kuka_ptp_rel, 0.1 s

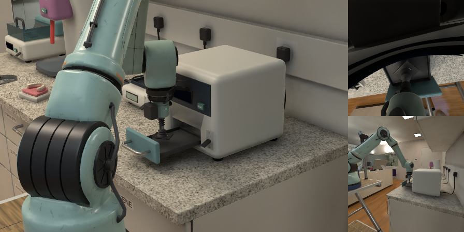R joints -33 43 20 105 -23 36 66, 687 311 61, 0 0 -100, 0 -100 0, 0. Camera -66 -772 615, 55 75 -36, 80 -60 -3

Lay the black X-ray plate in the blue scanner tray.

PTP_REL {A1 -0.29, A2 0.55, A3 -0.34, A4 -0.02, A5 -0.17, A6 -0.57, A7 0.18}
